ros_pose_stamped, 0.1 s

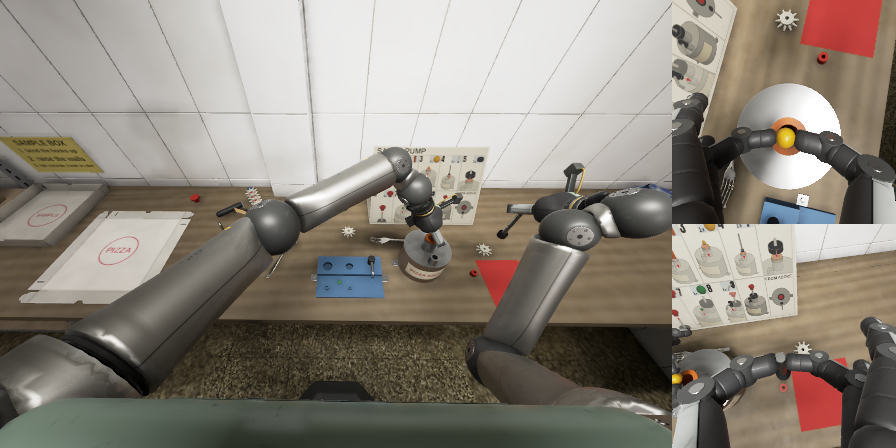R 542 -479 1148, 71 -10 -69, -10 -99 4, 4, tips 0 -14 129, 23 78 145, 0 8 131, -23 78 145. L 558 -295 1029, 13 -52 -84, -99 -15 -6, 13, tips 0 18 128, 23 -78 145, 0 -13 130, -23 -78 145. Base. Camera 133 -2 1561, 65 1 -76, 1 -100 0
right_pose: {position: {x: 0.5425, y: -0.4787, z: 1.1480}, orientation: {x: 0.919, y: -0.037, z: 0.390, w: 0.037}}
right_gripper: {position: 0.0039}
right_thumb: {thumb_x: 0.0000, thumb_y: -0.0138, thumb_z: 0.1286}
right_index: {index_x: 0.0230, index_y: 0.0781, index_z: 0.1450}
right_middle: {middle_x: 0.0000, middle_y: 0.0078, middle_z: 0.1305}
right_ring: {ring_x: -0.0230, ring_y: 0.0781, ring_z: 0.1449}
left_pose: {position: {x: 0.5582, y: -0.2950, z: 1.0286}, orientation: {x: 0.724, y: -0.630, z: 0.231, w: 0.160}}
left_gripper: {position: 0.0134}
left_thumb: {thumb_x: 0.0000, thumb_y: 0.0176, thumb_z: 0.1283}
left_index: {index_x: 0.0230, index_y: -0.0777, index_z: 0.1454}
left_middle: {middle_x: 0.0000, middle_y: -0.0135, middle_z: 0.1300}
left_ring: {ring_x: -0.0230, ring_y: -0.0784, ring_z: 0.1451}
base: {forward: 0.0000, left: 0.0000, turn_left: 0.000}

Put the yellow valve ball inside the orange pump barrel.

right_pose: {position: {x: 0.5425, y: -0.4789, z: 1.1481}, orientation: {x: 0.919, y: -0.037, z: 0.390, w: 0.037}}
right_gripper: {position: 0.0000}
right_thumb: {thumb_x: 0.0000, thumb_y: 0.0002, thumb_z: 0.1192}
right_index: {index_x: 0.0230, index_y: 0.0780, index_z: 0.1450}
right_middle: {middle_x: 0.0000, middle_y: -0.0138, middle_z: 0.1147}
right_ring: {ring_x: -0.0230, ring_y: 0.0781, ring_z: 0.1450}
left_pose: {position: {x: 0.5576, y: -0.2955, z: 1.0254}, orientation: {x: 0.724, y: -0.630, z: 0.231, w: 0.160}}
left_gripper: {position: 0.0002}
left_thumb: {thumb_x: 0.0000, thumb_y: 0.0141, thumb_z: 0.1267}
left_index: {index_x: 0.0230, index_y: -0.0776, index_z: 0.1455}
left_middle: {middle_x: 0.0000, middle_y: -0.0079, middle_z: 0.1272}
left_ring: {ring_x: -0.0230, ring_y: -0.0781, ring_z: 0.1453}
base: {forward: 0.0000, left: -0.0001, turn_left: 0.000}
